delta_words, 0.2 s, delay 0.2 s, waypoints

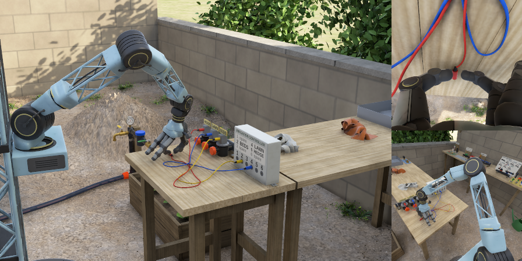R -118 861 2219, -18 98 12, -78 -7 -62, 16, tips 0 -21 158, 30 125 157, 0 19 160, -30 122 160. Camera 883, 0 32 95, 100 0 0

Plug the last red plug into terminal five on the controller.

R down 8 cw 1 open 1t500500500i500500500m500500500r500503497
